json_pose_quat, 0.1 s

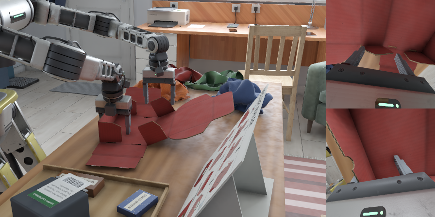R 397 -6 16, 2 14 -99, 99 -17 0, 73. L 540 133 71, 3 0 -100, -99 16 -3, 86. Base. Camera 579 -1168 534, -2 93 -35, 100 2 1
{"right": {"position": [0.397, -0.006, 0.016], "rotation": [0.047, -0.762, -0.644, -0.055], "gripper": 0.073}, "left": {"position": [0.540, 0.133, 0.071], "rotation": [0.010, -0.647, 0.762, -0.008], "gripper": 0.086}, "base": [0.000, 0.000, 0.000]}

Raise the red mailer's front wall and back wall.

{"right": {"position": [0.398, -0.008, 0.005], "rotation": [0.056, -0.762, -0.643, -0.045]}, "left": {"position": [0.518, 0.136, 0.084], "rotation": [0.002, -0.647, 0.763, -0.004], "gripper": 0.080}}
